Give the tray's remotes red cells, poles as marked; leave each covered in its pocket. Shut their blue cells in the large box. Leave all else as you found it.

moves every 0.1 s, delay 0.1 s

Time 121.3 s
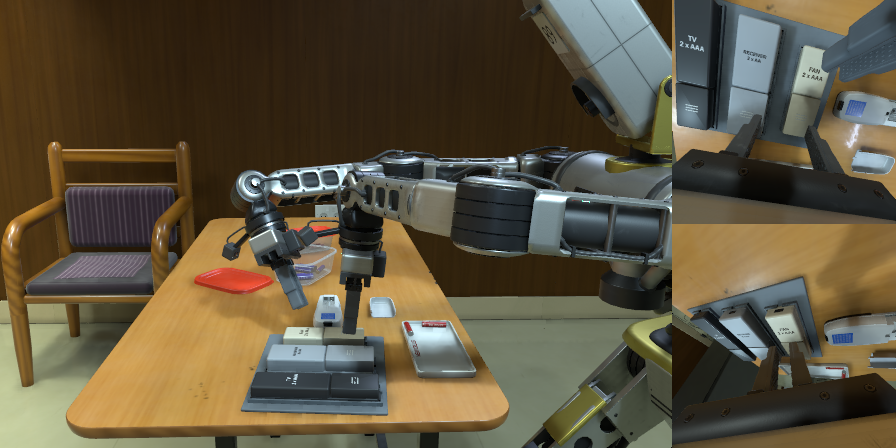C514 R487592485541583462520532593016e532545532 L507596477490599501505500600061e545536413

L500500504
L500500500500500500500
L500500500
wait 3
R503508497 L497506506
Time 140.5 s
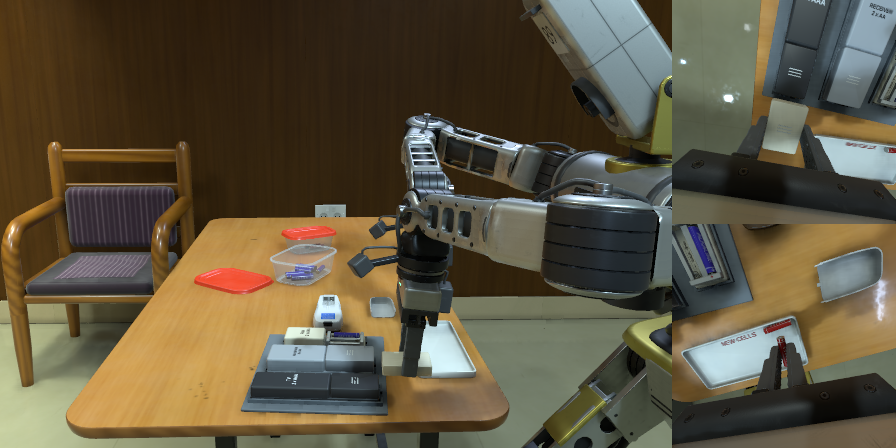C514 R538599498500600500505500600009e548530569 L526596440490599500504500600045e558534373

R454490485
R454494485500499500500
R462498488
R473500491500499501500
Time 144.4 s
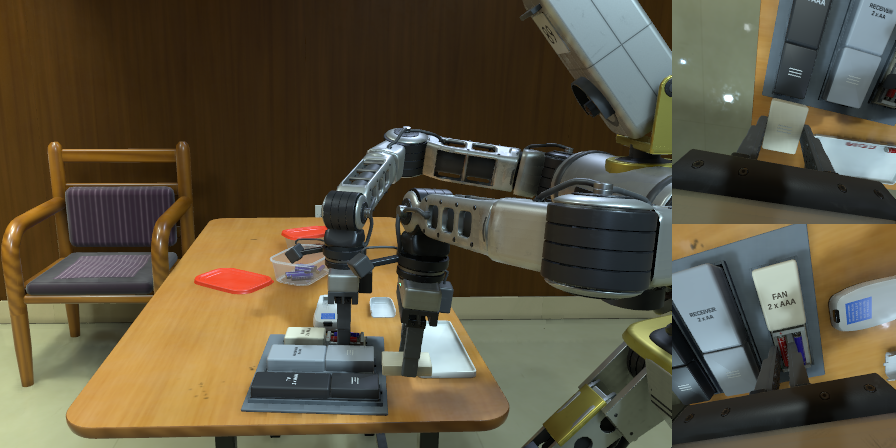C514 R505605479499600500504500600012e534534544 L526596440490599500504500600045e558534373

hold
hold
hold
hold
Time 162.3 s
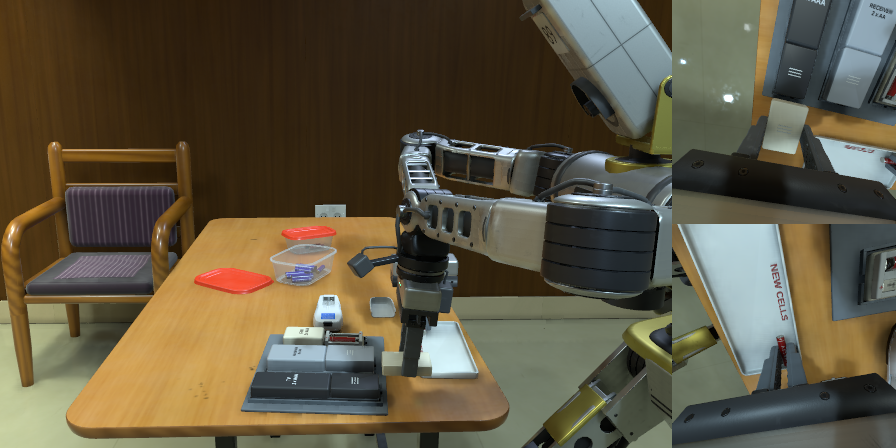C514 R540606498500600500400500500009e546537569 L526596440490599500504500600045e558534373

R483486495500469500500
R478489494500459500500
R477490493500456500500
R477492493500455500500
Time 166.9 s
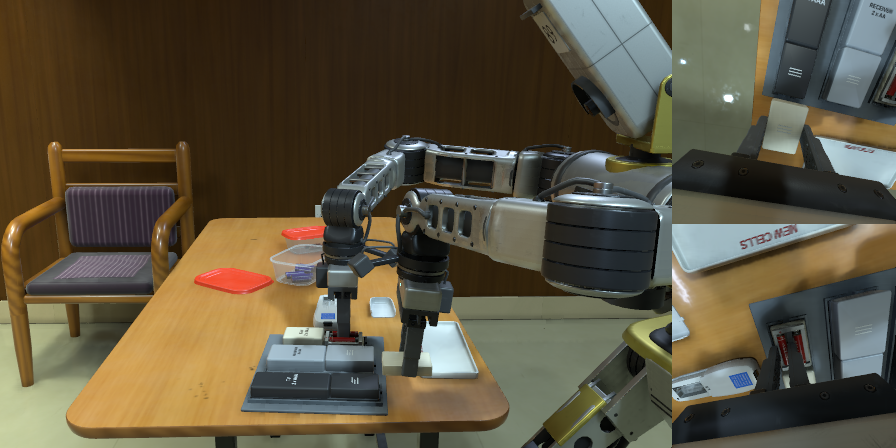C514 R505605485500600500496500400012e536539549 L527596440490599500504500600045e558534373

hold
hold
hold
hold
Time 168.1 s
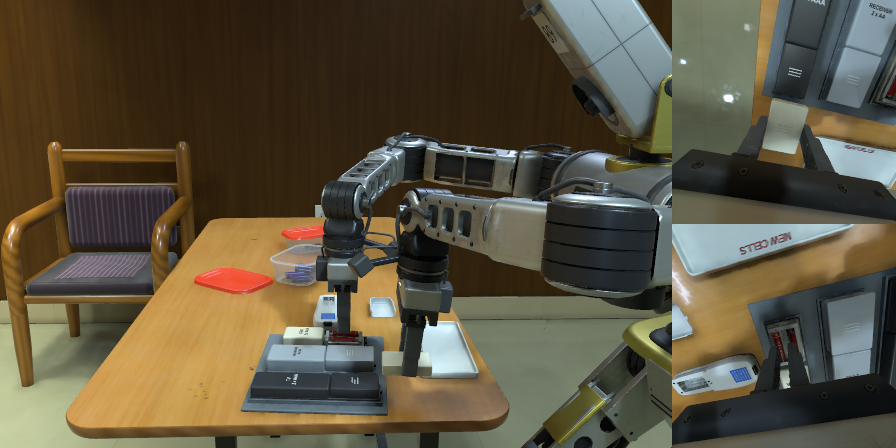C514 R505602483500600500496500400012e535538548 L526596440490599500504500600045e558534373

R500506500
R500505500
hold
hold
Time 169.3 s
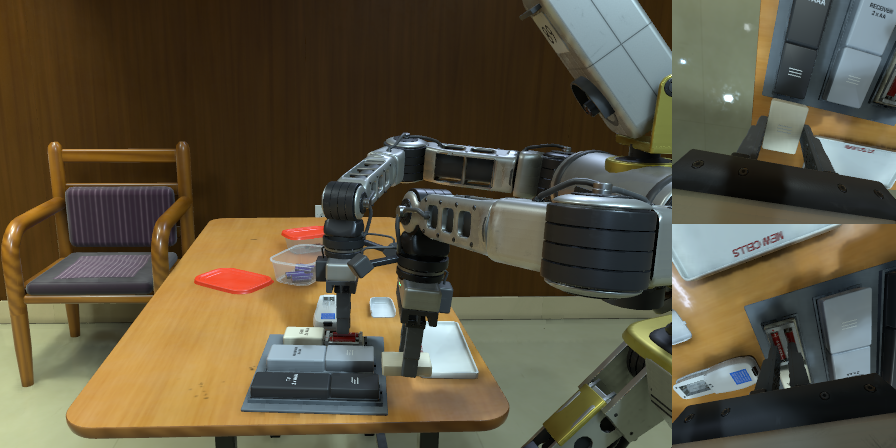C514 R505600483499600500488500401012e536537548 L526596440490599500504500600045e558534373

R493489524497545510500 L494497512
R492490525495547510500 L488496524
R492491525492547510500 L482497536
R492492525491546510500 L479499542
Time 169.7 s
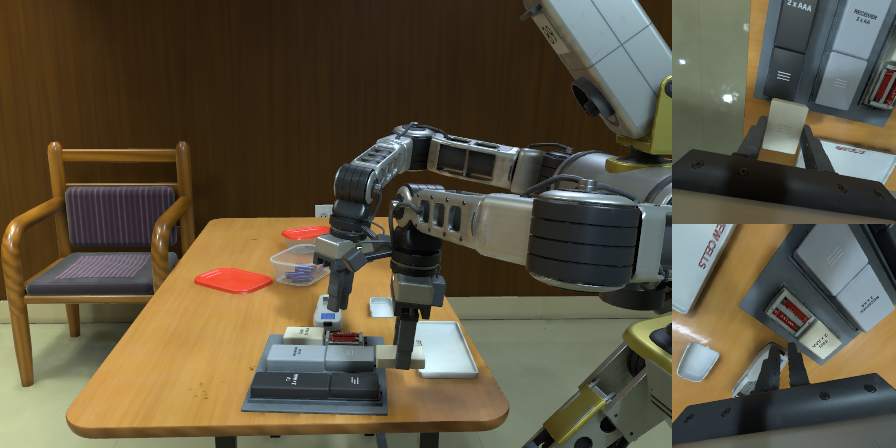C514 R501595495482598500426487434012e542533561 L523595447490599500504500600045e553534383

R492492524489546511500 L483502536
R492492524488545511500e515499522 L488504526
R493493525486544511500e516500521 L494503513
R493495525484544511500 L498501504
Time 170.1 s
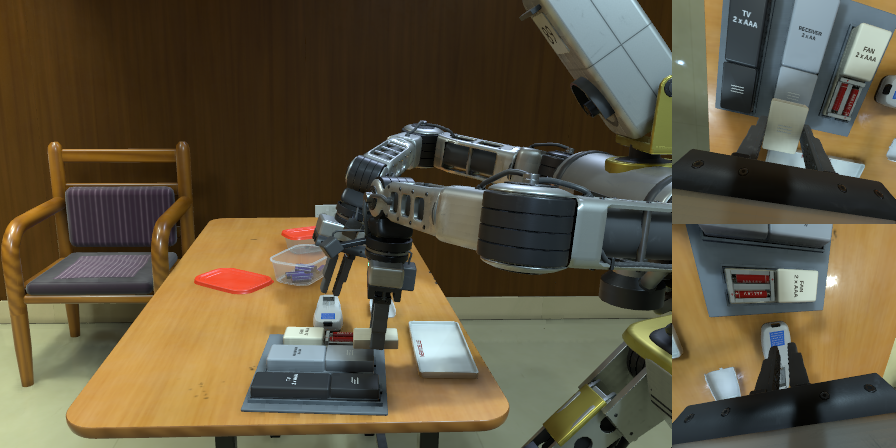C514 R498592504468595501406469491012e547533568 L516596461490599500504500600045e548535394

R493496524482544511500
R492496524480543511500
R492497525478542511500
R493498525477541511500
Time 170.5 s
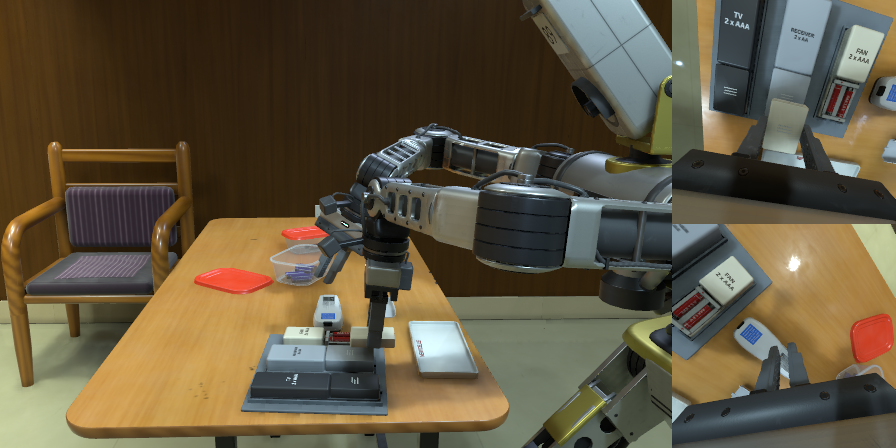C514 R495589515453589502429461559012e554536578 L516596462490599500504500600045e548535395

R493498524476540511500
R493498524475537511500e519507514
R494499520478531510500
R496499515483523507500
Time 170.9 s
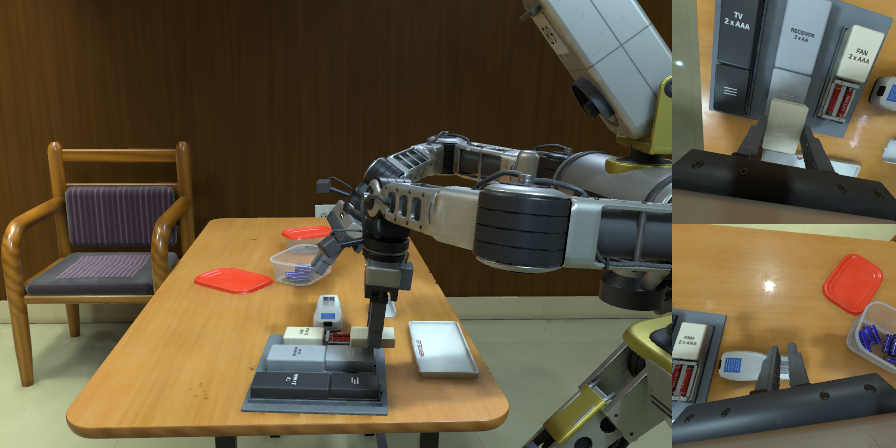C514 R491588526441580503483484597012e563540585 L516596462490599500504500600045e548536395

R498500508491512504500
R499500503497504502500
hold
hold
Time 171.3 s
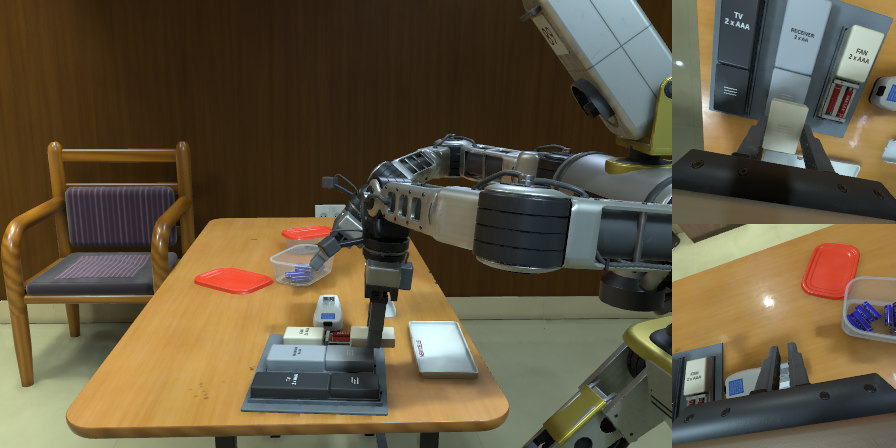C514 R490588530435576503505500600012e566542588 L516596462490599500504500600045e548536395

L496502509e498497509
L491503518500501500500
L488504524
L488505526
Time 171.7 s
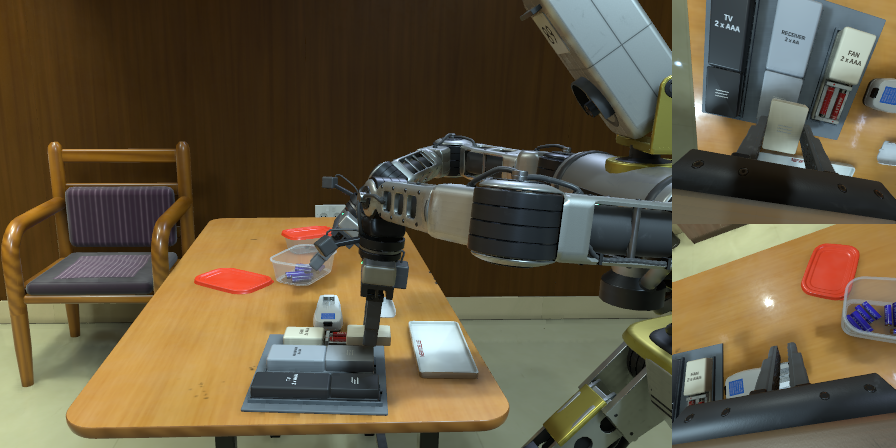C514 R490588530435576503505500600012e566542588 L514596466490599500505500600045e547535399

L487505527
L487504527
L489504523
L492504517
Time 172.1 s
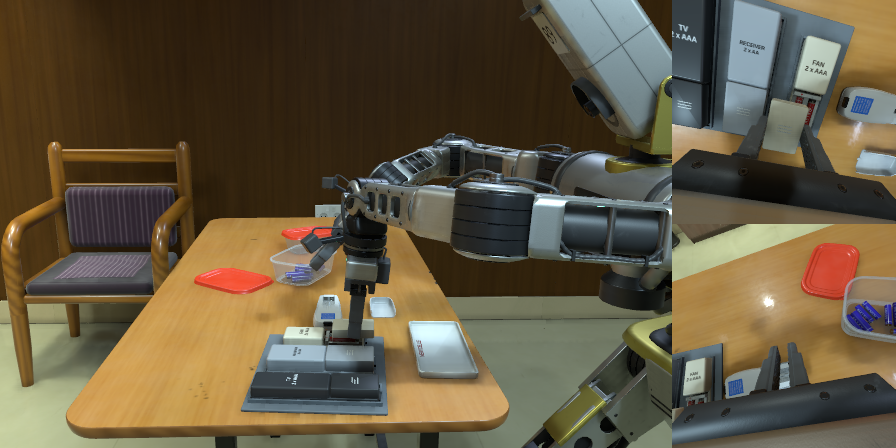C514 R490588530435576503505500600012e566542588 L508599477490600500505500600045e545538412

L495505509
L498507503
L499506500
L500504500
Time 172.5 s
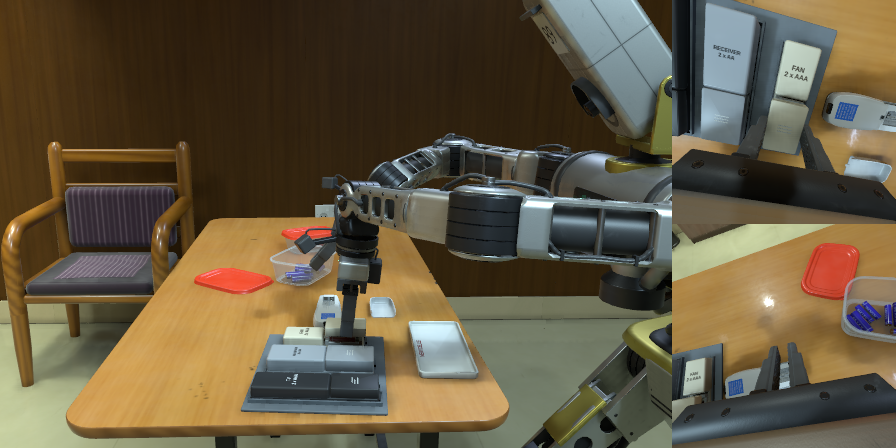C514 R490588530435576503505500600012e566542588 L506601482490599500505500600045e545540418

L499502500
L497501500
L497501500
L499502500
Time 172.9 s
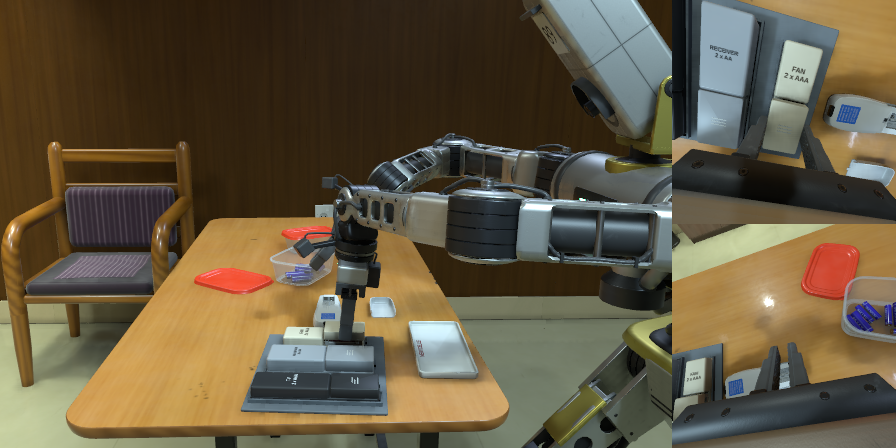C514 R490588530435576503505500600012e566542588 L505602482490599500505500600045e545541419

L500504500
L500505500
L500505500
L500503500
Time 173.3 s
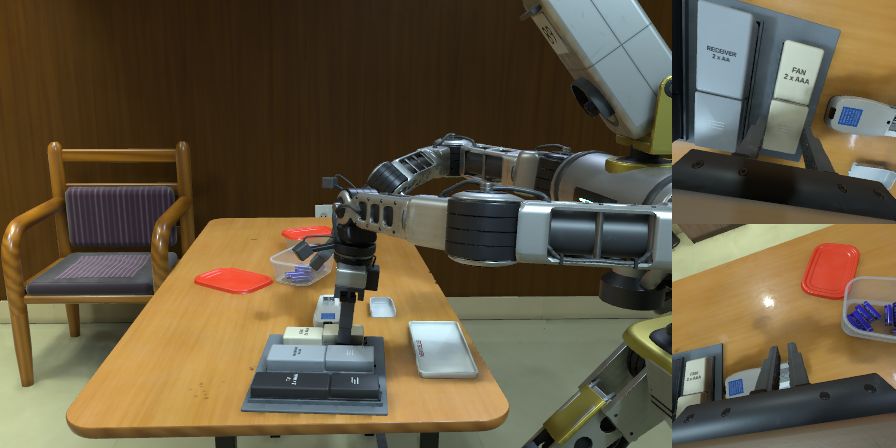C514 R490588530435576503505500600012e566542588 L505604482490599500505500600045e545542419

hold
L500501500
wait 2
L500503500
L500507500
L500510500
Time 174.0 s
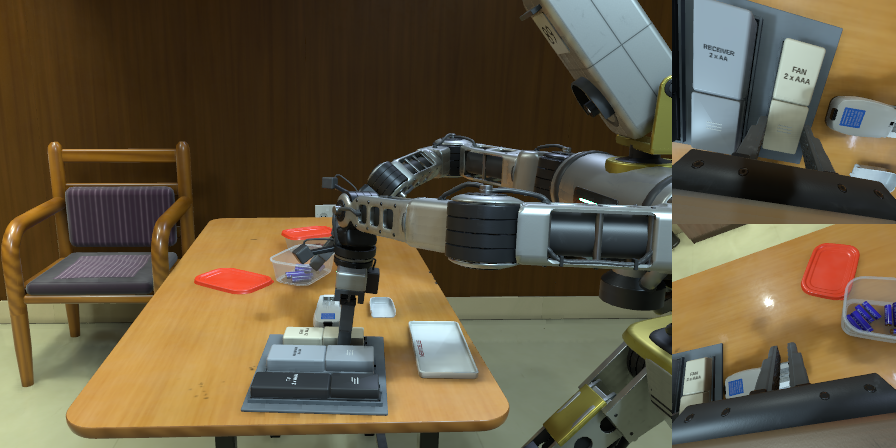C514 R490588530435576503505500600012e566542588 L505605482489599501505500600045e545542419

L500513500e500504502
L500514499e500503501
R499501500 L500512499
L500508499
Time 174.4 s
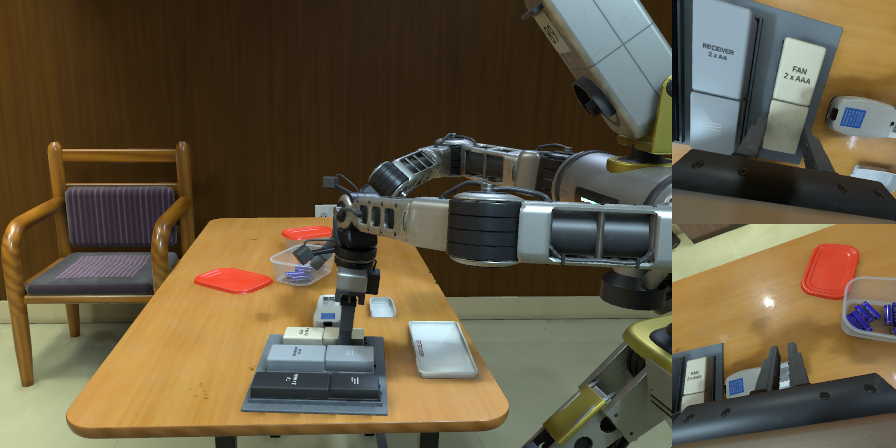C514 R491588530435576503505500600012e566542588 L505605482489599501505500600045e545542419

L500504500
L500501500
L500500500
L500499500
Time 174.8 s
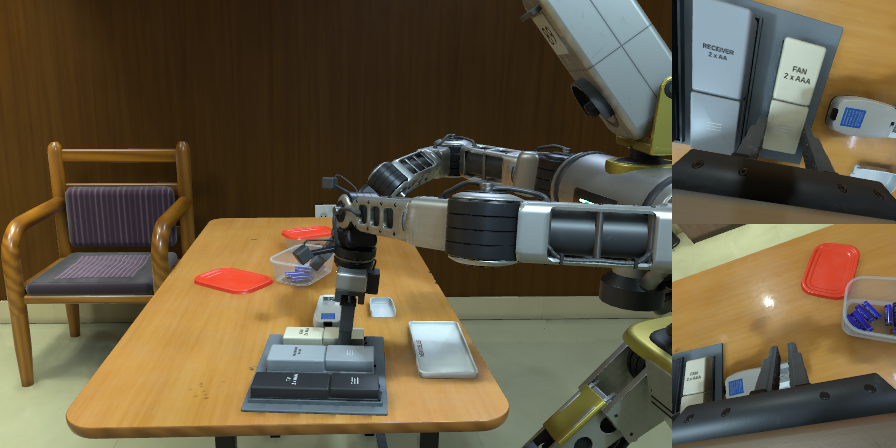C514 R490588530435576503505500600012e566542588 L505605482490599501505500600045e545542419

L500498500
L500500500
L500502500
hold
hold
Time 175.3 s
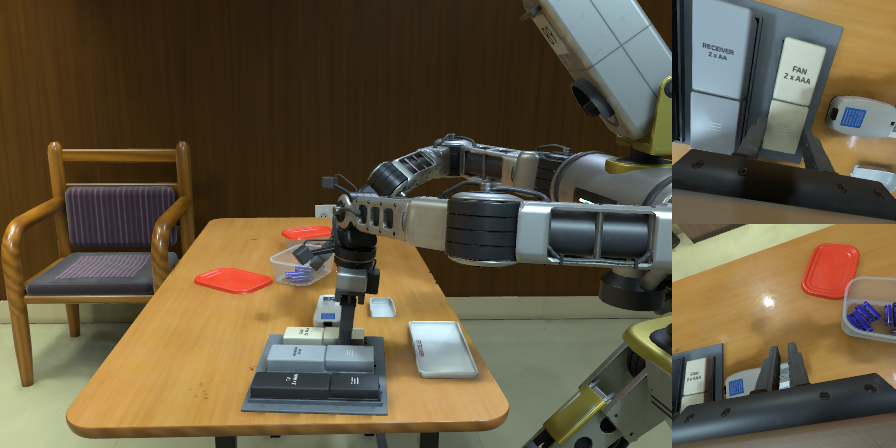C514 R490588530435576503505500600012e566542588 L505605482489599500505500600045e545542419

L500501500500500500516
hold
hold
hold
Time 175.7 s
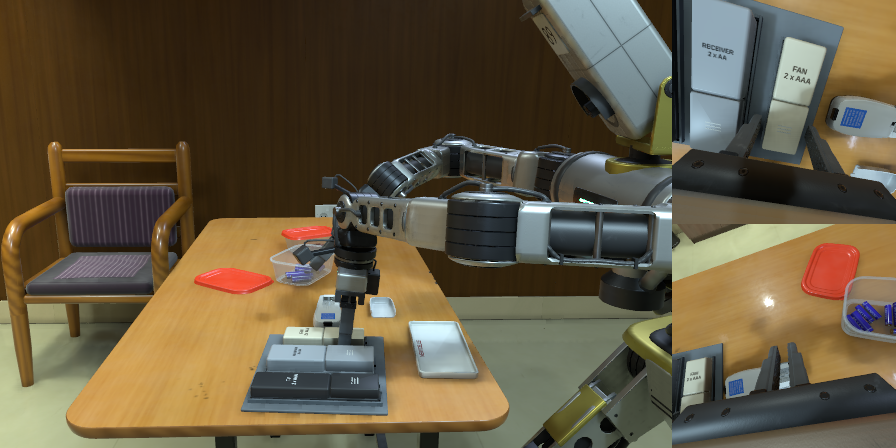C514 R490588530435576503505500600012e566542588 L505605482489599500505500600061e545542419

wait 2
R501498487500500500540 L500490500
R503496472500500500540 L500481498
R505496457500500500540 L502481487500498499500
R506496447500500500517e462495467 L505486475500496499500
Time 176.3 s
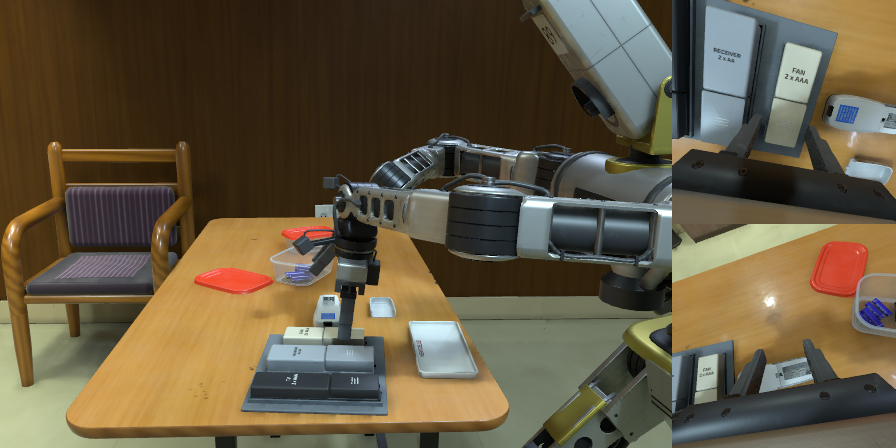C514 R491587522435576503505500600066e562542585 L505600481489599500505500600061e545540418

R506497441e460493460 L507486461501494499500
R506500440e462494455 L510484450501492498500
R507505441 L511483444501491498500
R507509442 L511482442500491498500e516488447
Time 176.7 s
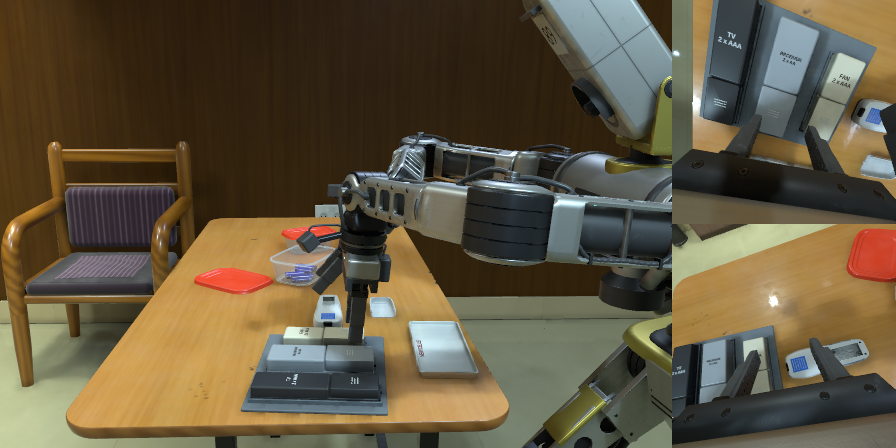C514 R494587493435576503505500600069e542539562 L509592459491600501493499600061e548535395

R507512444 L512485442500491497500e520489450
R506513449 L512486441500491497500e524493451
R505511461 L512489440500491497500e528496452
R503507474 L512490440500491498500
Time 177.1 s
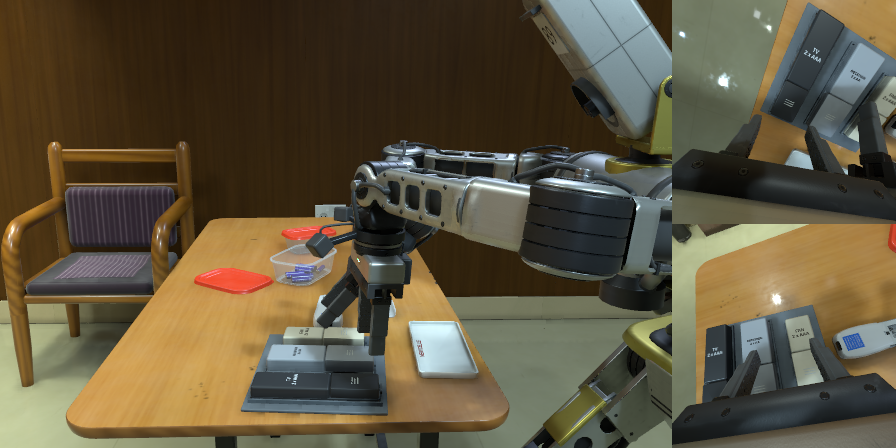C514 R497592471435576504505500600069e533542541 L515586433494600501479498598061e559531373

R501504487 L512493440500490498500
L511494440500490498500
L512496440500491498500
L512499441500491498500e535503472
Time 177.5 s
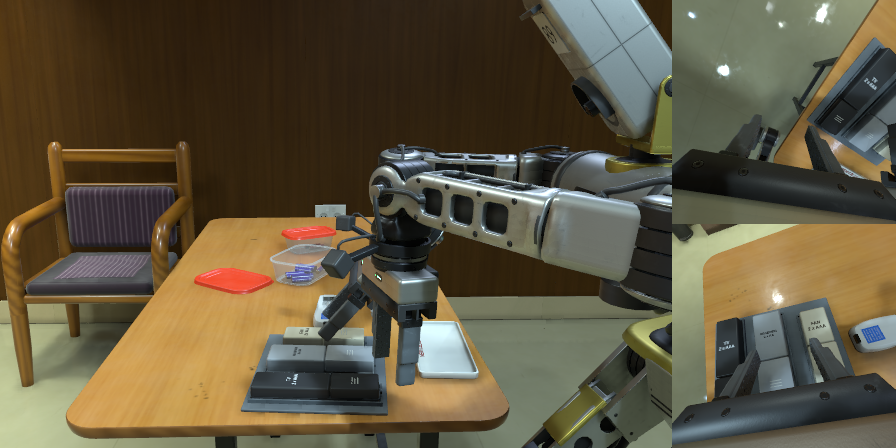C514 R497593468435576503505500600069e532543537 L520584410497600501466498594061e570532360

L511501443499491498500e533502477
L510501447499492498500
L508501458500493498500
L506501472500495499500
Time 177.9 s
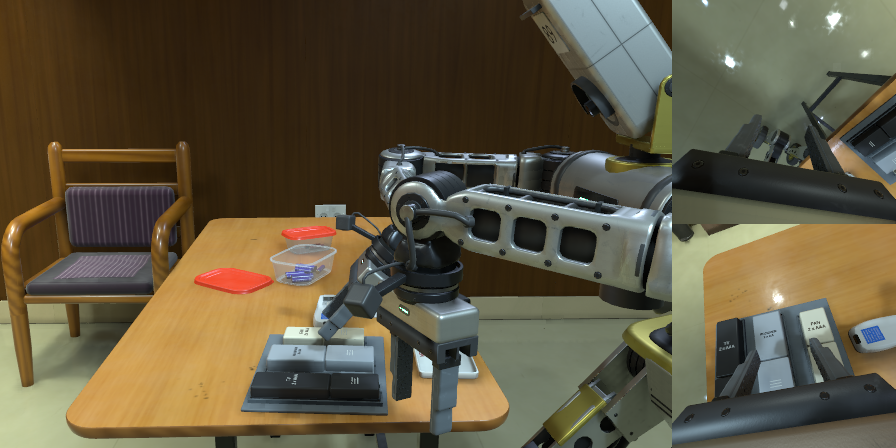C514 R497593468435576503505500600069e532543538 L524584386499600500455499589061e585534349

L502500487
L500500496
hold
hold
R493506491
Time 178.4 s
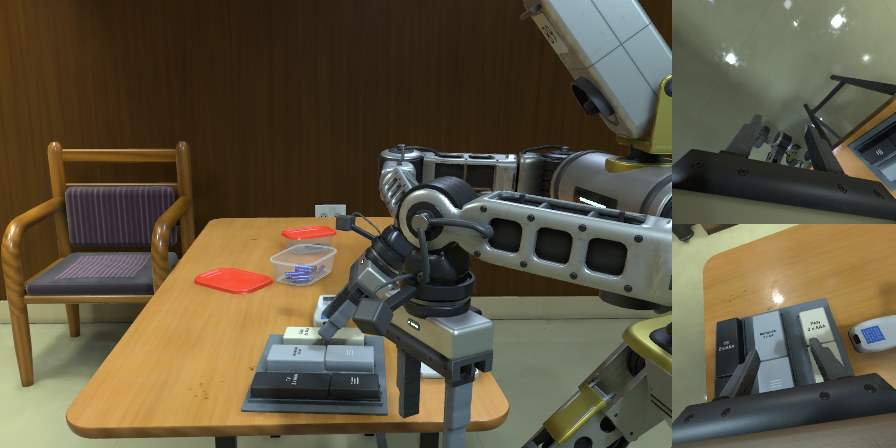C514 R497593468435576503505500600069e532543538 L525584381500600500452500588061e589535347

R486512483
R488516484
R494518491
R498517497
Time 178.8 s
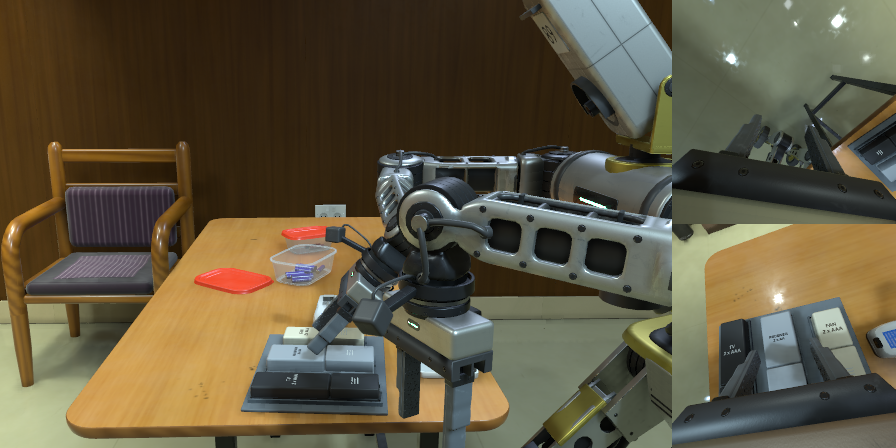C514 R493598462436576504505500600069e532545532 L525584381500600500452500588061e589535347

R499514499
R500508500
hold
R500500500500500499500
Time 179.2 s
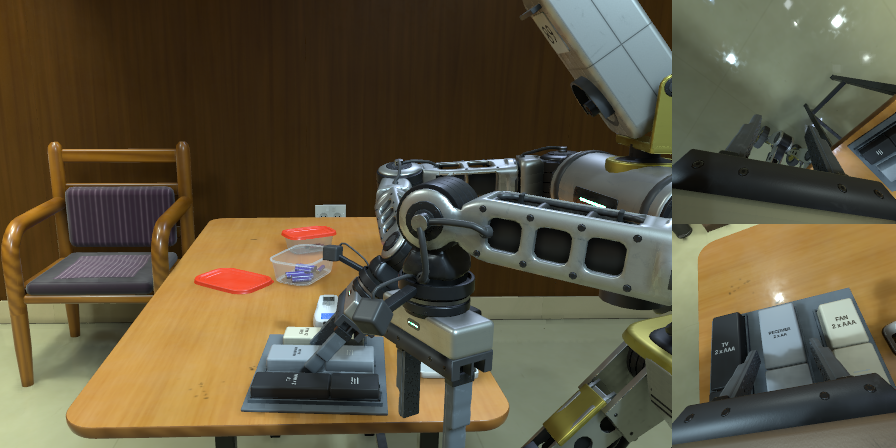C514 R493604462435576503505500600069e532549531 L525584381500600500452500588061e589535347

R500500500
hold
R500500500500500500460
R500500500500500500460
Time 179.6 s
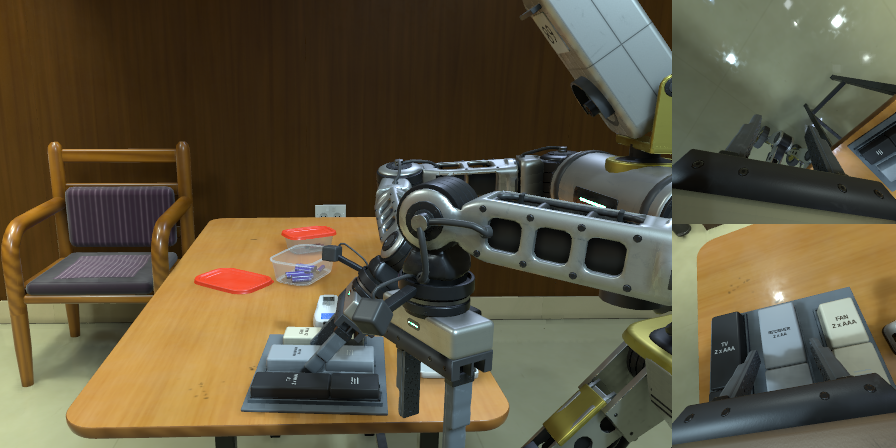C514 R493604462436577503505500600069e532549531 L525584381500600500452500588061e589535347

R500500500500500500460
R500500500500500500490
R500500500500500500490
R500500500500500500490
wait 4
R495500500
R489500501
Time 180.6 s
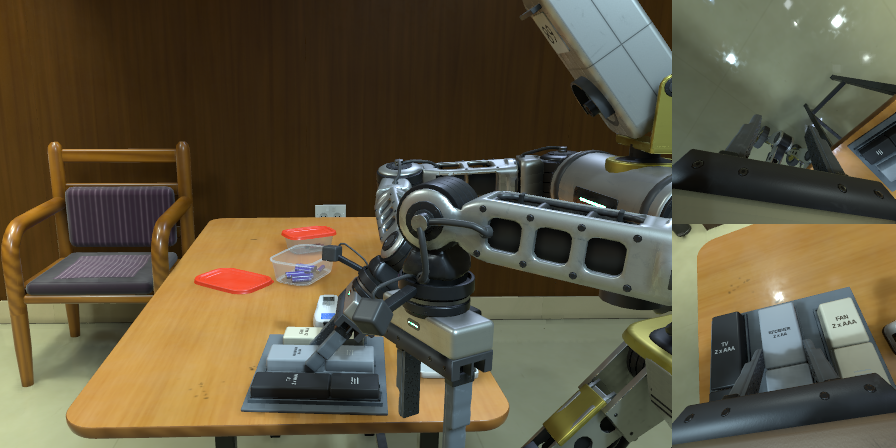C514 R493604462436577503505500600053e532549531 L525584381500600500452500588061e589535347

R480500501
R473500502
R470500502
R470500501
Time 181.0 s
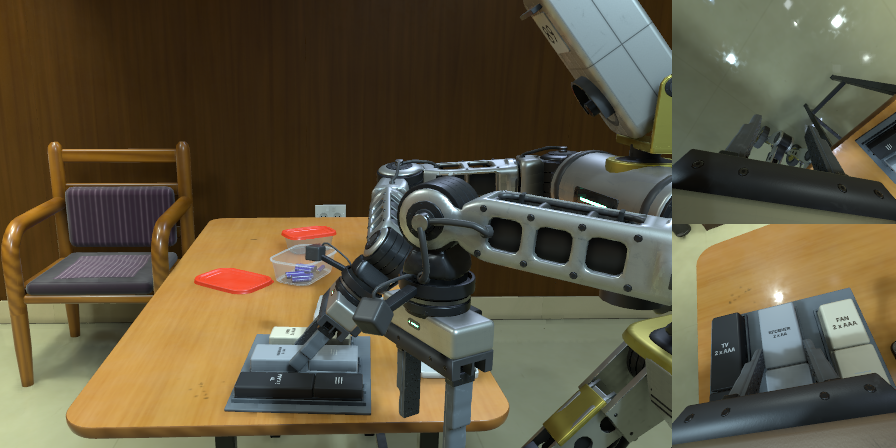C514 R483604462436577503505500600053e532549530 L525584381500600500452500588061e589535347

R470500501
R470500501
R469500502
R470501501
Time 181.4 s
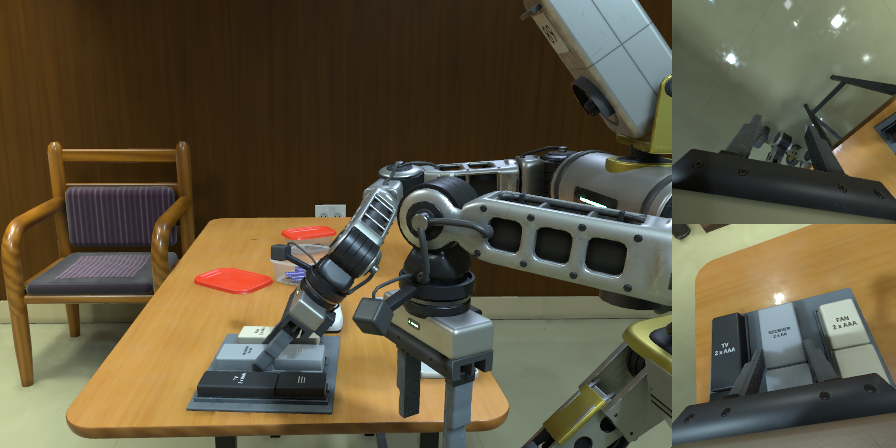C514 R472604462436577503505500600053e532550527 L525584381500600500452500588061e589535347

R470501501
R471500502
R473500505
R476500508 L500500500
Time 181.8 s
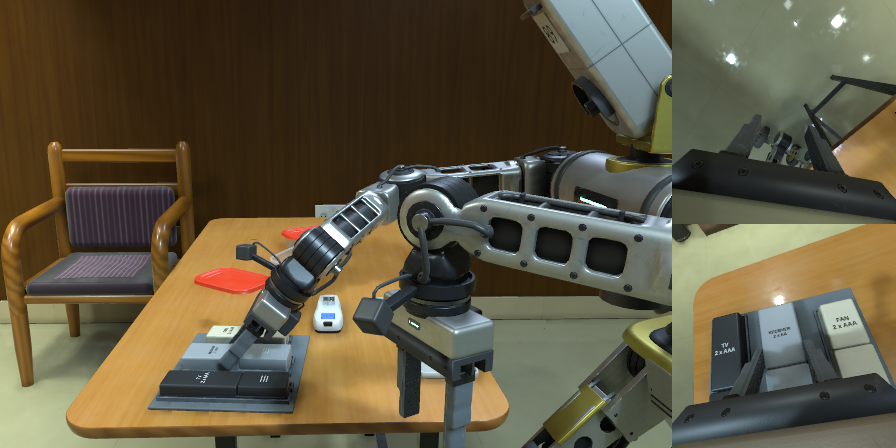C514 R459604463436577503505500600053e532551522 L525584381500600500452500588061e589535347

R478501512
R481501514
R482500515
R482500516
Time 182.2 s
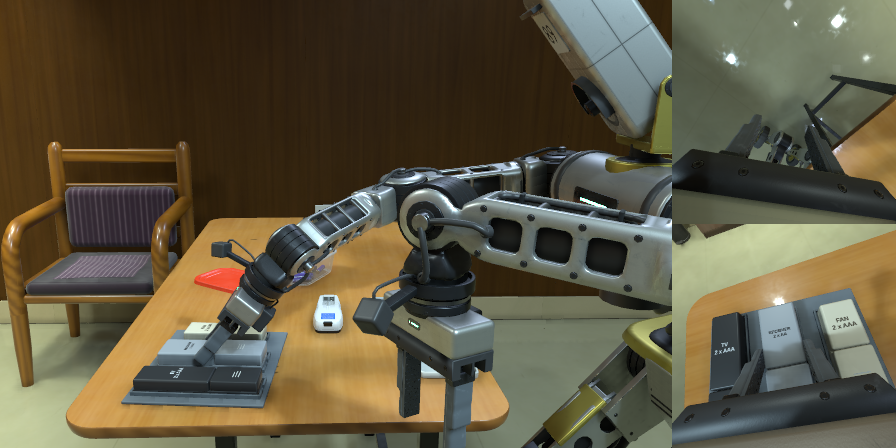C514 R449604467436577503504500600053e532551519 L526584381500600500452500588061e589535347

R483501514
R486501512
R490501509
R494501506
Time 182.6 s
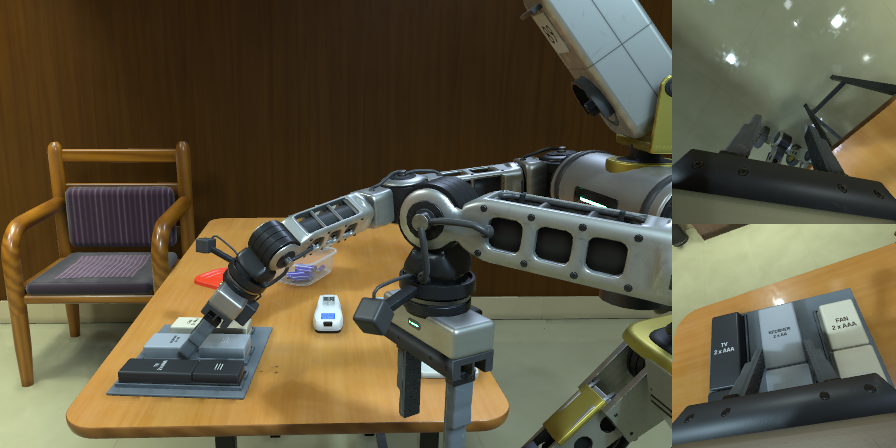C514 R442604473436577503505500600053e532552517 L526584381500600500452500588061e589535347

R497501503
R498501502500500500500
hold
hold
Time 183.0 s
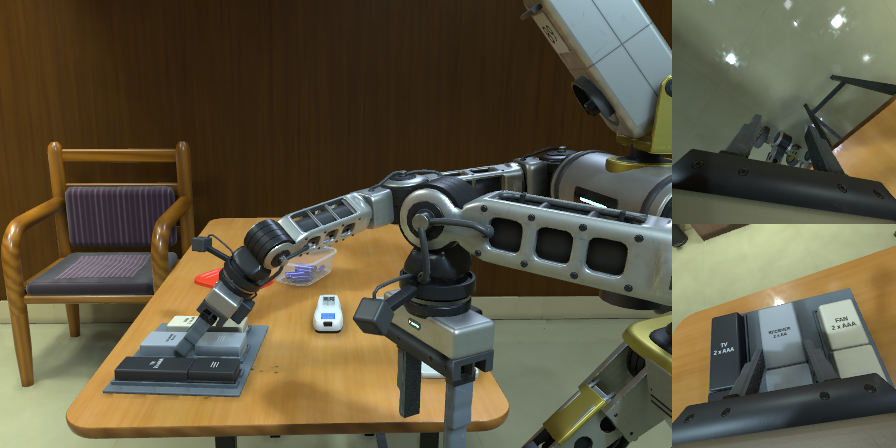C514 R441604474436577503505500600053e532552516 L526584381500600500452500588061e589535347

R499501501500500500516
hold
hold
R501499498
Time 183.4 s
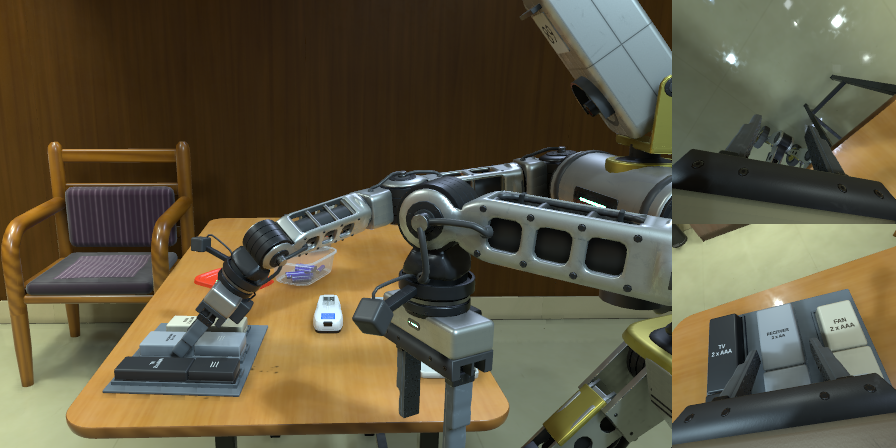C514 R440604475436577503505500600069e532552516 L525584381500600500452500588061e589535347

R501497498
R500488499
R501479500
R508479504500500498500
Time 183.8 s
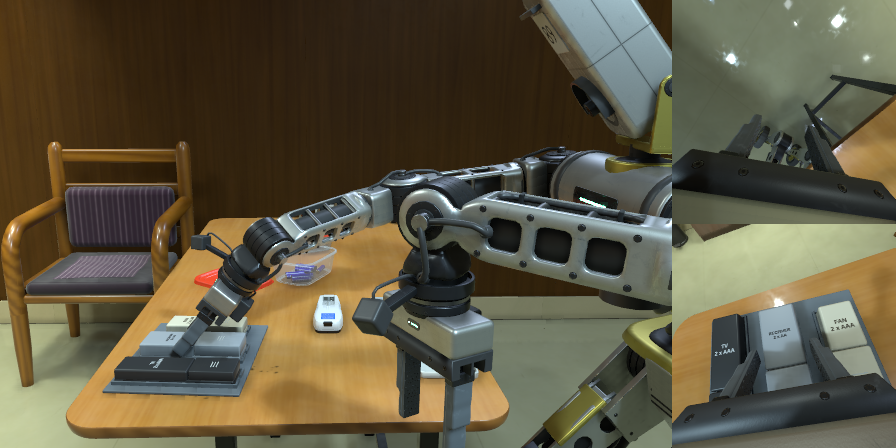C514 R440602474436577503505500600069e532551517 L525584381500600500452500588061e589535347

R516485508500500496500
R530488516499500492500
R544487523499500489500e502484548 Le500500500
R552485527499500487500
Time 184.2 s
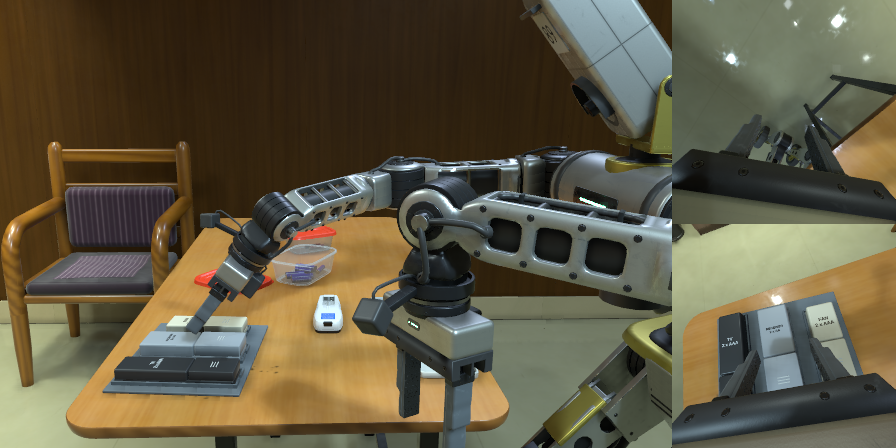C514 R450593479443582502505500600069e532544534 L525584381500600500452500588061e589535347

R556485528500500485500
R555485528500500485500
R551485526499500486500
R541489520499500489500
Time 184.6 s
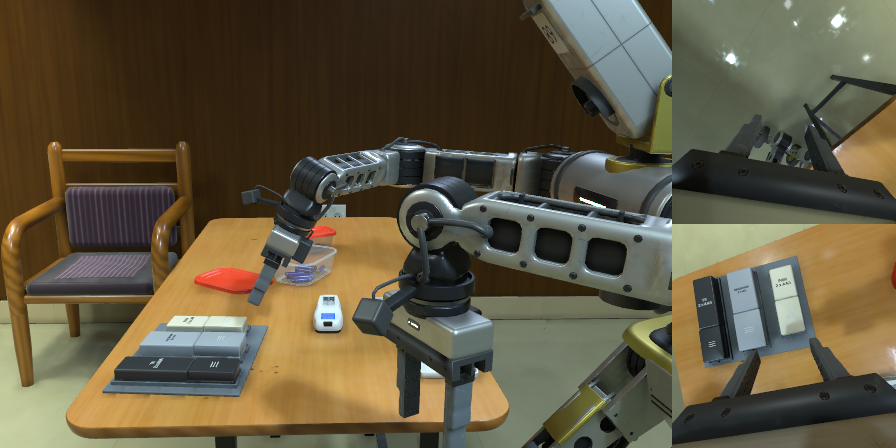C514 R471587490458591502505500600069e535540549 L525584381500600500452500588061e589535347

R528493514500500492500
R514497507500500495500
hold
R501500500
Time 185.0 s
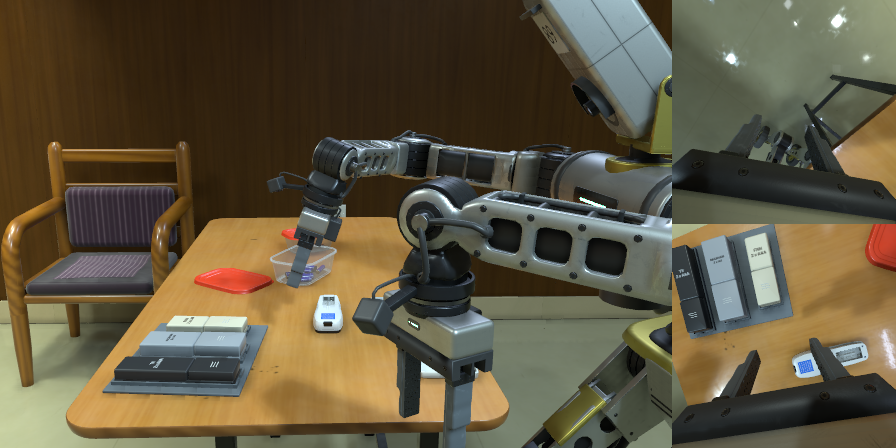C514 R484584497468595501504500600069e539538557 L525584381500600500452500588061e589535347

hold
B499500500
B497500494
B494500484
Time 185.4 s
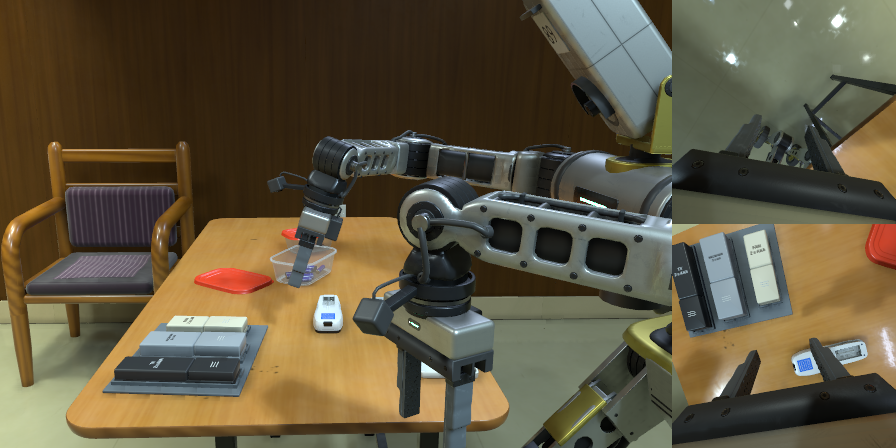C514 R485584497469595501505500600069e539538557 L526584381500600500452500588061e589535347

B491500472
R500500501 L500500501 B487500461
B483501451
B480501443
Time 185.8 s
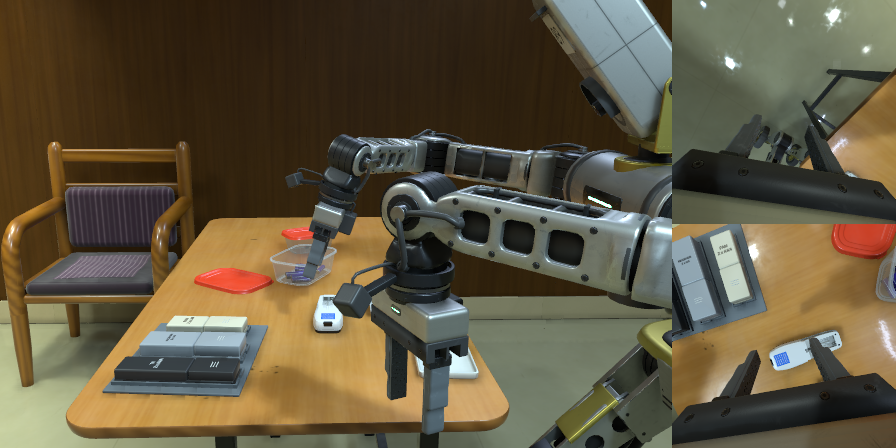C514 R492584511469595504514500599069e550538564 L522584391500600500461500592061e583535351

R501500501 B478501436
L499500501 B476502430
B475502426
B474502424
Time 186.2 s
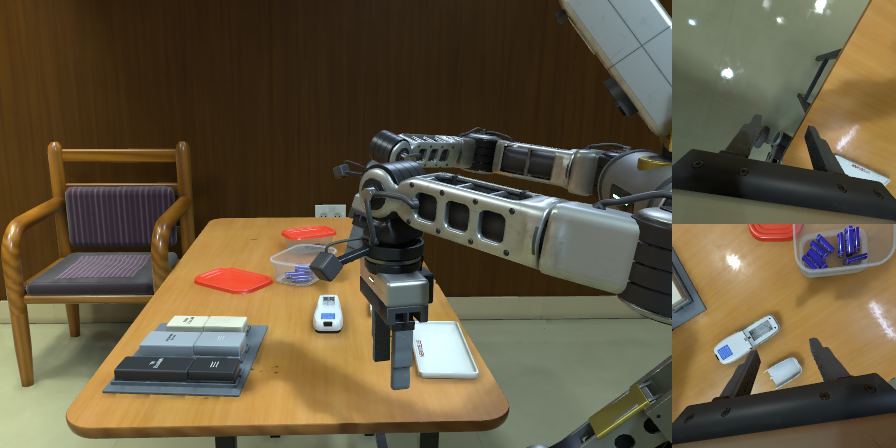C514 R514584538471595510534500594069e580538578 L518584415500600500480500598061e570535361

B474502424
B474502425
B476502427
B477501432
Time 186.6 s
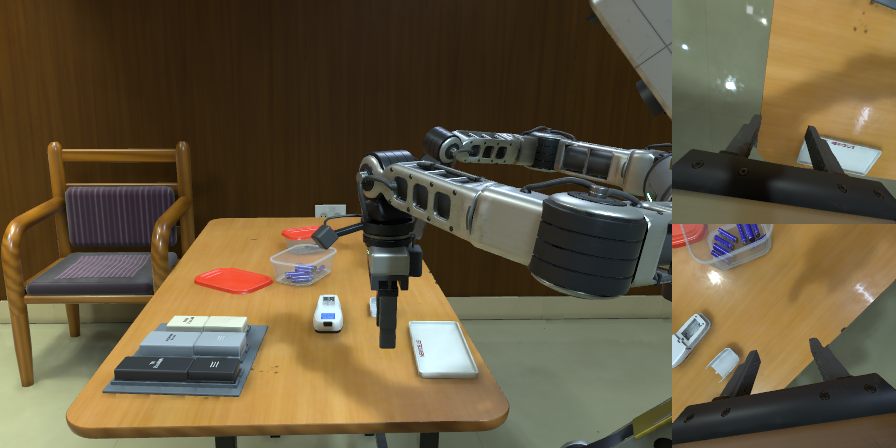C514 R544584562474595517555500584069e617538585 L519584441500600500504500600061e558535377

B479501439
B482501447
R499500500 L500500499 B485501456
B489500466
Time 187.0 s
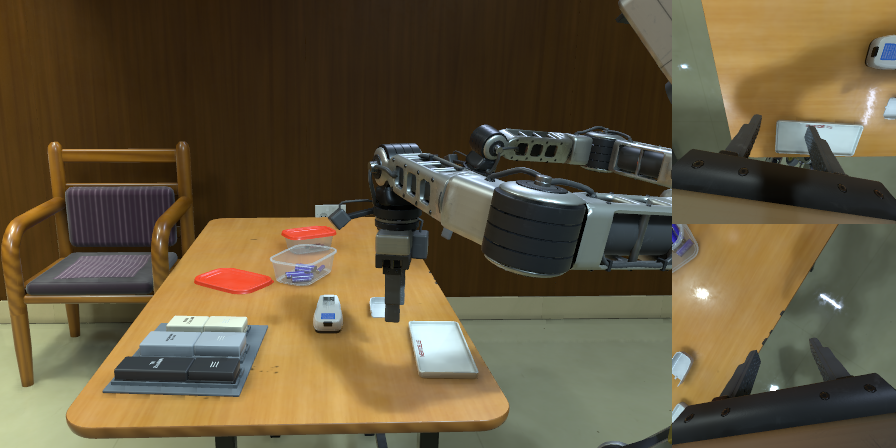C514 R572584576478595521570501571069e654539584 L525584462500600500523500597061e549535395

R499500499 B492500477
B496500488
R499500499 L500500498 B502500493
R499500500 B510500487
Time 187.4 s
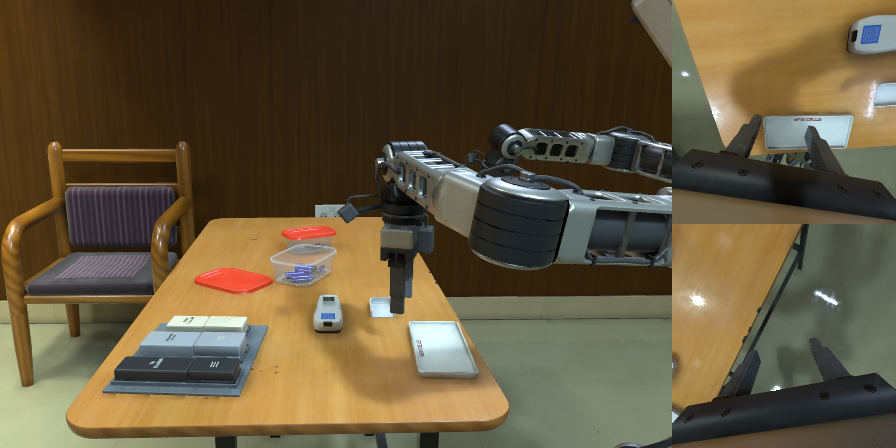C514 R579583579479595523573500568069e661538583 L527584467500600500527500596061e548535398

B520500474
L499500502 B529499461
R501501502 B536498449
L500501502 B543497440
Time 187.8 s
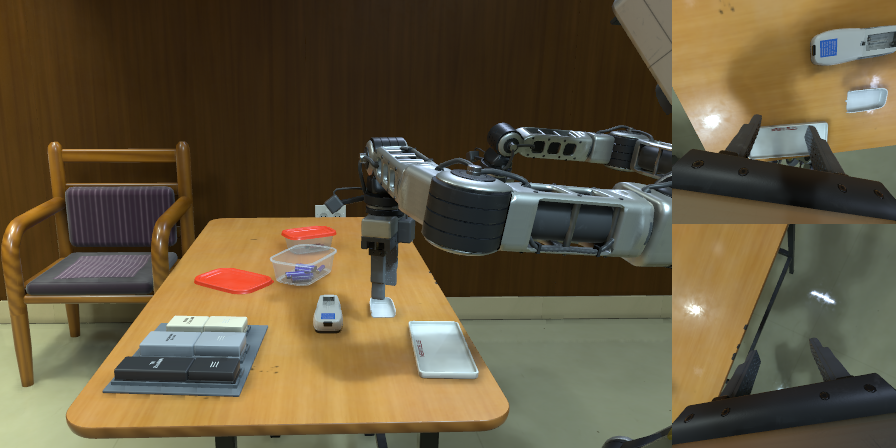C514 R583583592481595525579500561069e663538588 L520584486500600501536500593061e538535412

B548497433
B551497428
B552497426
R501500500 B551496427
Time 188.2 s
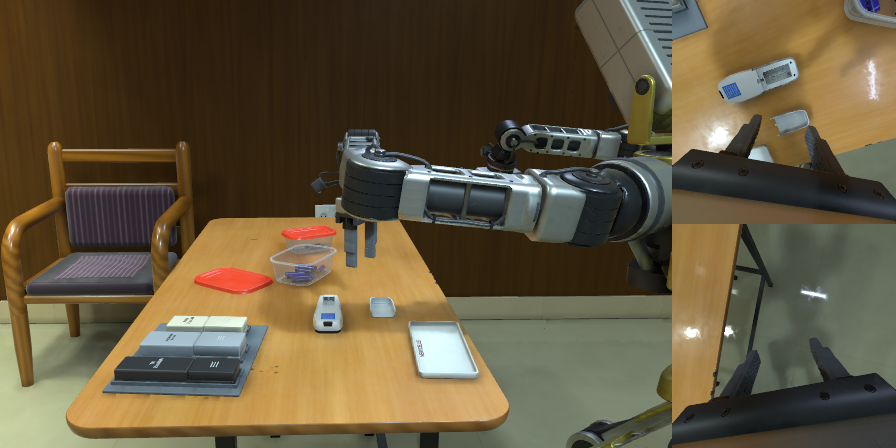C514 R599584624487595528592500540069e677538602 L513584536500600500557500582061e510535464

B549496431
B545497437
B540498444
L500499499500500500500 B533499454
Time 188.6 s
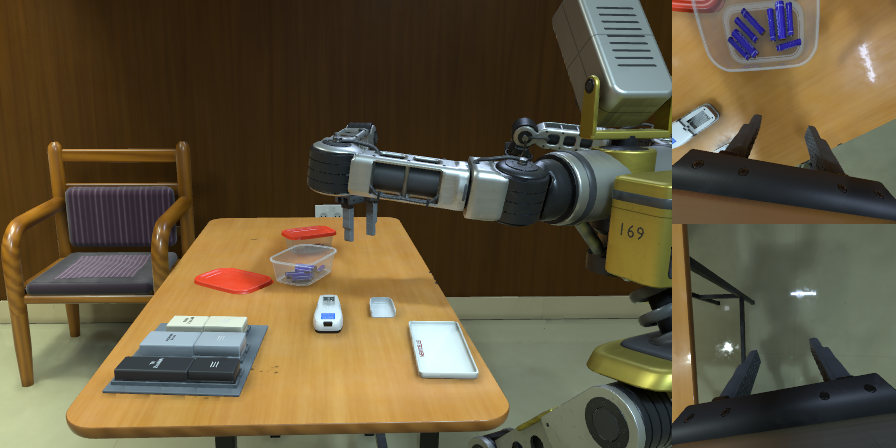C514 R617584647493595530598500521069e690539610 L515584578500600500572500569061e499535508

R499500500 B524499466
B515500479
R499499499 B506500491
R499499499 L499500498
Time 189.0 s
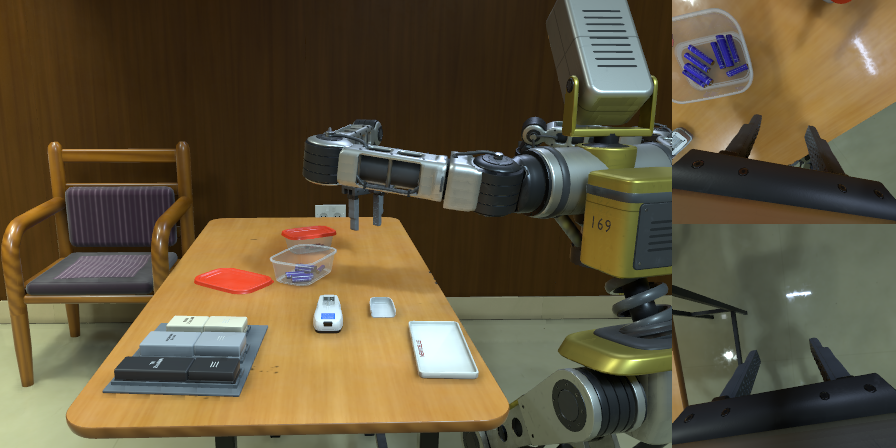C514 R625584655495595530599500514069e695539612 L519584593500600500577500564061e497535523

hold
hold
hold
hold
L485500498499498501460
